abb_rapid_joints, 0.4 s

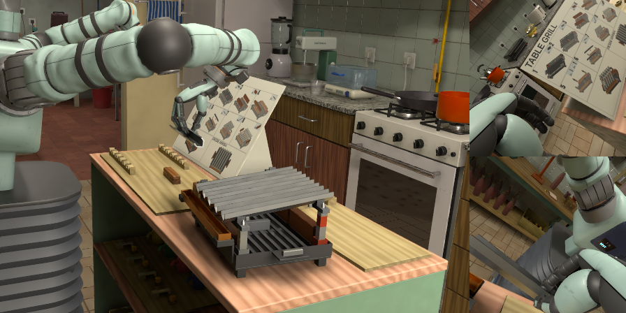R joints 100 79 -86 103 -90 132 16, 372 -280 1073, -3 -3 -100, -95 31 2, 0, tips 11 34 104, 16 43 104, 3 46 103. L joints 50 85 -18 99 120 -90 28, 509 370 1117, 0 -1 -100, -90 44 0, 40, tips 13 -13 104, 18 -65 105, 3 -66 105. Torso joints 249. Base. Camera -73 -1350 1340, 44 85 -27, 89 -45 4
T_ROB_R: MoveAbsJ [99.9,79.3,-86.1,102.6,-90.1,132.2,16.1], vmax, fine, tool0;
T_ROB_R: g_MoveTo 0.0;
T_ROB_R: Set_thumb [11.4,33.7,103.5];
T_ROB_R: Set_index [15.6,43.1,104.4];
T_ROB_R: Set_middle [3.0,46.5,103.1];
T_ROB_L: MoveAbsJ [50.5,84.6,-17.7,98.7,120.2,-90.3,27.9], vmax, fine, tool0;
T_ROB_L: g_MoveTo 39.8;
T_ROB_L: Set_thumb [12.9,-13.1,104.3];
T_ROB_L: Set_index [17.8,-65.4,105.2];
T_ROB_L: Set_middle [3.2,-65.6,105.0];
Set_torso [248.7];
Set_base [0.0,0.0,0.0];

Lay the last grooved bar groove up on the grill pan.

T_ROB_R: MoveAbsJ [109.1,73.8,-99.0,98.8,-105.0,147.4,-10.4], vmax, fine, tool0;
T_ROB_R: Set_thumb [14.2,45.8,99.2];
T_ROB_R: Set_index [16.3,32.9,99.7];
T_ROB_R: Set_middle [3.2,44.0,101.8];
T_ROB_L: g_MoveTo 39.9;
T_ROB_L: Set_thumb [13.0,-12.9,104.2];
T_ROB_L: Set_index [17.7,-65.4,105.1];
T_ROB_L: Set_middle [3.3,-65.6,105.0];
